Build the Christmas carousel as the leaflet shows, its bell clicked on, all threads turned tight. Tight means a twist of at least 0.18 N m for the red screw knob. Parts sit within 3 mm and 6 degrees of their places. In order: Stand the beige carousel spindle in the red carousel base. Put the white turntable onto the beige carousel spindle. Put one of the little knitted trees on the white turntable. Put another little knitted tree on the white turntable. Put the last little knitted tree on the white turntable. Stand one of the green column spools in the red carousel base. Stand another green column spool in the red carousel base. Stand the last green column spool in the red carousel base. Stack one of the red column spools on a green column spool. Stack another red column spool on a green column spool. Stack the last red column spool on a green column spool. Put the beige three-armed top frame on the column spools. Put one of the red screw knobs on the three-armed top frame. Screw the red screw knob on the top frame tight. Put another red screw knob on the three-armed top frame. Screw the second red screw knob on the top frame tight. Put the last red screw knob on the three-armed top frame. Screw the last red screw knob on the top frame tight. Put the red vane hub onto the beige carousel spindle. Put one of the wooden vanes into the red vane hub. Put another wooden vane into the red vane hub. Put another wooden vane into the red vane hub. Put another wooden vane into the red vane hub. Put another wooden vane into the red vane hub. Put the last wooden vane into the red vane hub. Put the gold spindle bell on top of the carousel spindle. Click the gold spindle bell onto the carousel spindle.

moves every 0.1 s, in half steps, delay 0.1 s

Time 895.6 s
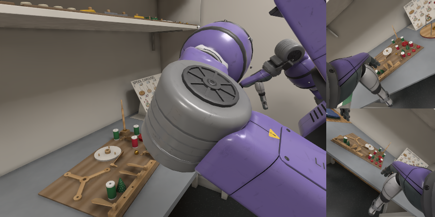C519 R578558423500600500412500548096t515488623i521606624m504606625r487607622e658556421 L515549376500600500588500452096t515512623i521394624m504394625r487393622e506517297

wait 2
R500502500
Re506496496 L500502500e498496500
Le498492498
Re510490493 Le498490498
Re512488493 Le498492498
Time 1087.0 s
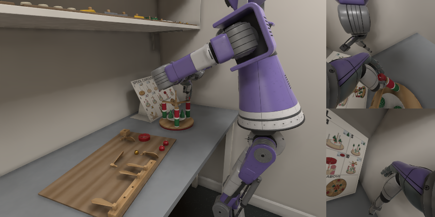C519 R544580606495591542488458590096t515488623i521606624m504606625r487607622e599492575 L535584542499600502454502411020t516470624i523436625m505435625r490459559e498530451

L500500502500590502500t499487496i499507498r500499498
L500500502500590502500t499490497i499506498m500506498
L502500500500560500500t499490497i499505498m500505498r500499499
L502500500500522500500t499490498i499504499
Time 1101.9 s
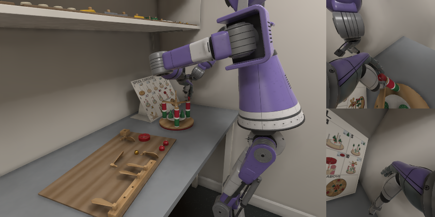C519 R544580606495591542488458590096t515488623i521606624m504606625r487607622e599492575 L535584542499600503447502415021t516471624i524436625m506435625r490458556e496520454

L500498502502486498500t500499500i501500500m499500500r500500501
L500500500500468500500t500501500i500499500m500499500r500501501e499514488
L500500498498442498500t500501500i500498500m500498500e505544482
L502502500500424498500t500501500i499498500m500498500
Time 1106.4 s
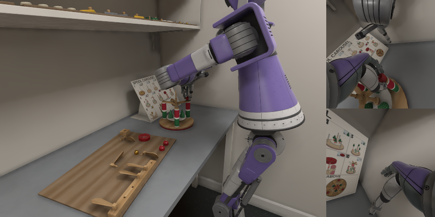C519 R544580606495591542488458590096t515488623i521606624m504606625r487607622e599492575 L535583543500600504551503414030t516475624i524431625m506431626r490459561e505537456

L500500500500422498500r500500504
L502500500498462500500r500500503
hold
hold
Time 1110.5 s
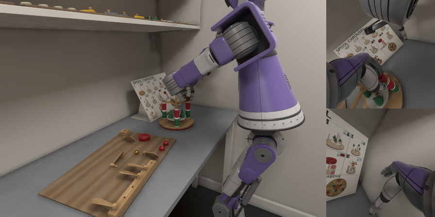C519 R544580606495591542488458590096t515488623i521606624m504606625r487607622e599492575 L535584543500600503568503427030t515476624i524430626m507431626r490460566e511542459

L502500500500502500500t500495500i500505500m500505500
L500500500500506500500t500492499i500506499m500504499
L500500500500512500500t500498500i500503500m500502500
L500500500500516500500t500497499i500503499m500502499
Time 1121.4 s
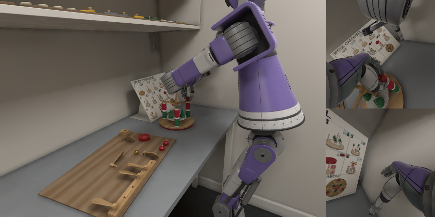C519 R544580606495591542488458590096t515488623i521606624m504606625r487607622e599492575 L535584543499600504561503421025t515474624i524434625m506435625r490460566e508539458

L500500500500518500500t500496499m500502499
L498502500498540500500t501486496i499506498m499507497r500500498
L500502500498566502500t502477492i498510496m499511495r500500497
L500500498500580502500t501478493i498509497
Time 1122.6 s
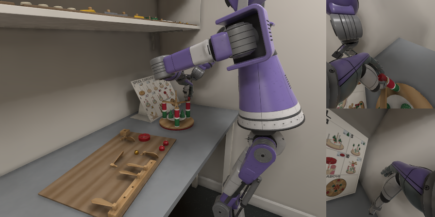C519 R544580606495591542488458590096t515488623i521606624m504606625r487607622e599492575 L535584543500600503437502422021t516471624i523436625m506436625r490459557e497524454

Lt498487496i499506498m500507497
L500500500t498488497i499505499r500499499
L500500500500494500500t499494499i500503500m500503499
L500500500502484500500t501500500i500499500m500501500r500501501
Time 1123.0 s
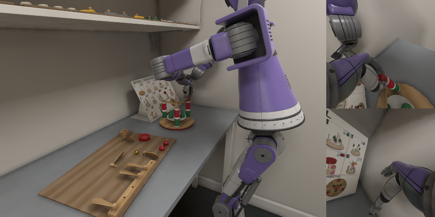C519 R544580606495591542488458590096t515488623i521606624m504606625r487607622e599492575 L535584543500600503438502421021t516472624i524436625m506436625r490457556e497524454

L500500500500466500500t501501500m500499500r500501501e495504486
L498502500498442498500t501501500i500498500m500498500
L500502500500428498500t500502500i500498500m500498500
L502500500502416498500i500498500m500498500
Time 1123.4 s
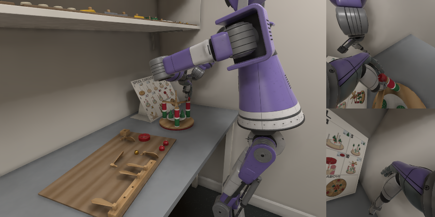C519 R544580606495591542488458590096t515488623i521606624m504606625r487607622e599492575 L535584543499600502472502404026t516474624i524433625m506433625r490458557e497525451

L502498500502406496500
L500500502502402496500m500498500r500500501
L500500502500402498500i500499500r500501505
L502500502500402498500t499501500r500501505
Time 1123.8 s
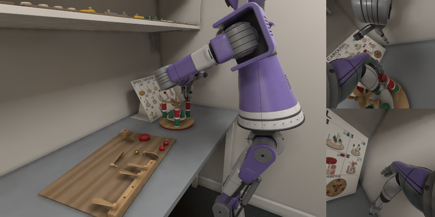C519 R544580606495591542488458590096t515488623i521606624m504606625r487607622e599492575 L535584543501600503543502410029t516475624i524432625m506431625r490459559e504537455

L502500500500408498500i500499500r500501506e561530552
L502500500500442500500
L502500500498480502500r500500503
Lr500500502
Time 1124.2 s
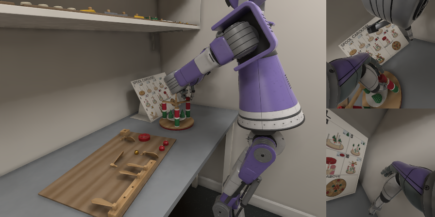C519 R544580606495591542488458590096t515488623i521606624m504606625r487607622e599492575 L535584543500600504578502437030t515476624i524431625m506431625r490460565e513541462

hold
Lt500498500i500502500m500503500
L500500500500504500500t500496500i500504500m500505500
L500500500500508500500t500496500
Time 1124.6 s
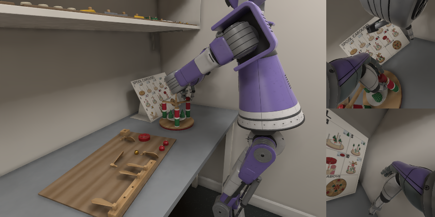C519 R544580606495591542488458590096t515488623i521606624m504606625r487607622e599492575 L535584543500600503577502436026t515474624i524433625m506433625r490460566e513541462

L500500500500514500500t500498500i500501500m500501500
L500500500500524500500t501486496i499505498m500506497r500500498
L500502500500552502500t502475492i498510497m500511495r500500497
L500502500500580504500t502474491i498511497m500513495e447470459
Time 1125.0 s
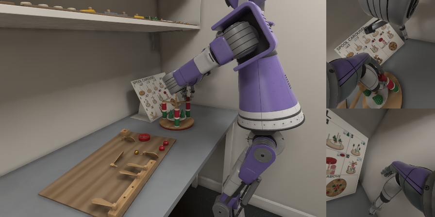C519 R544580606495591542488458590096t515488623i521606624m504606625r487607622e599492575 L535584543500600503561503421021t516471624i523436624m506436625r490460564e508539458

L498500500500594502500i499511497r500500497
L498500500500596502500t501477492r500500497
L500500500500594502500t500479493i499510497m500511496
L500502500498588502500t500483495i498507498m500508497r500500497
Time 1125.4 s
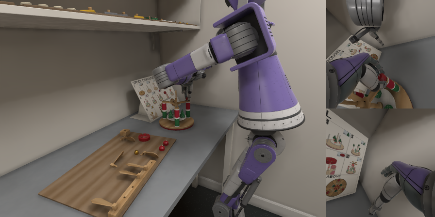C519 R544580606495591542488458590096t515488623i521606624m504606625r487607622e599492575 L535584543499600503494503400020t516471624i524436625m506436625r490460561e498530451

L500502500500584500500t500486496i498505499m500507497
L500500500500576500500t500488497i499504499m499506498r500499497
L500500502500566500500t499490497m499505498
L500500502502536500500t499491498i500504499m500506498r500499498
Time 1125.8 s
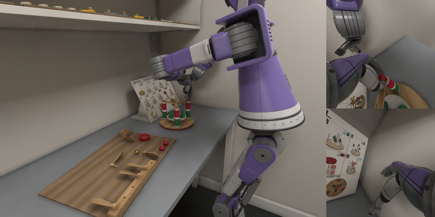C519 R544580606495591542488458590096t515488623i521606624m504606625r487607622e599492575 L535584543500600503441502419021t516471624i524435625m506435625r490459557e497523454

Lm500505498r500499499
L500500500500502500500t499489497m500505498r500499499
Lt498491498i499503500m500504499r500498499
Lt498493498i499502500
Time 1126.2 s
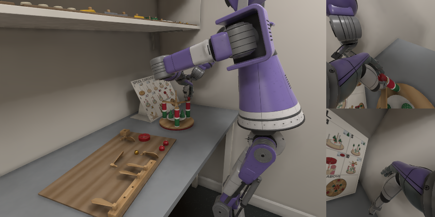C519 R544580606495591542488458590096t515488623i521606624m504606625r487607622e599492575 L535584543500600504437503423021t516472624i524435625m506435625r490457556e497524454

L500500502500496500500t499495499i500501500m500502499
L500500502500488500500t500499500m500501500r500501500
L500502500500474500500t501500500i500499500m500499500r500501501
L502502500498450498500t500501500i500498500m500499500e499526480
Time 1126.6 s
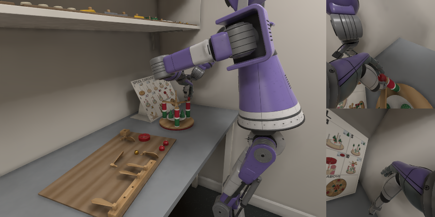C519 R544580606495591542488458590096t515488623i521606624m504606625r487607622e599492575 L535584543500600503445503417024t516473625i524435625m506435626r490457556e497523453

L502502500498430498500t500501500i500498500m500498500e512564473
L500502500500414498500t500502500i500498500m500497500
L498498500502404498500
L500498502502398498500r500501500
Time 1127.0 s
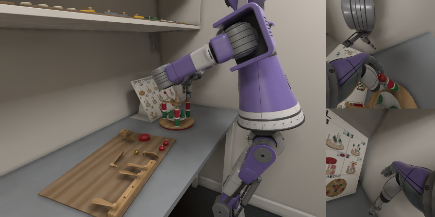C519 R544580606495591542488458590096t515488623i521606624m504606625r487607622e599492575 L535584543500600502503502400028t516475625i524433625m506432626r490457556e501535450

L500500502502394498500i500499500r500502504
L500500500502422500500i500499500r500501505
L500500500500464502500t499500500i500499500r500501506
L500500500i500499500r500501506
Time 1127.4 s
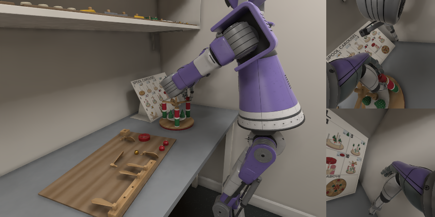C519 R544580606495591542488458590096t515488623i521606624m504606625r487607622e599492575 L535584543500600504555503416029t516475625i524432625m506431626r490459561e509543455

hold
L500500498500500500500t500499500i500501500m500501500
L500500500500502500500t500498500i500501500
L500500500500506500500t501489498i499505499m500505498r500499499
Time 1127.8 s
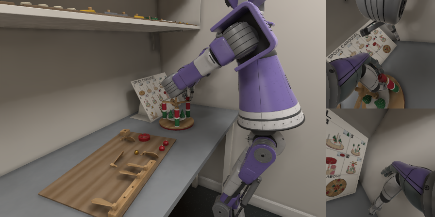C519 R544580606495591542488458590096t515488623i521606624m504606625r487607622e599492575 L535584543500600503554503416028t515475625i524432625m506432626r490460566e509543455

L500500500500510500500t500497500i500503500m500503500r500500501
L500500500500516500500t500493498i500503499m500503499r500500501
L500500500500536502500t501483495i499507498m500507497r500500498
L500502500498564502500t502475491i498511497m500511495
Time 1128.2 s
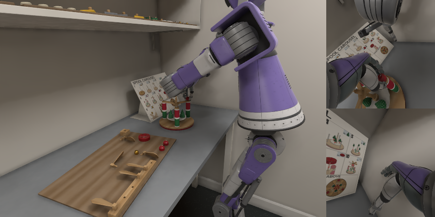C519 R544580606495591542488458590096t515488623i521606624m504606625r487607622e599492575 L535584543500600503541503409022t516471624i524435625m506435625r490460566e507542453

L498500500498584502500t501477492i499509497r500500497e456456475
L498500500500590502500t501477492i499510497m500511496r500500497
L500500500500588502500t501478492
L500500500500586502500t501479493i499509498m500510497r500500497
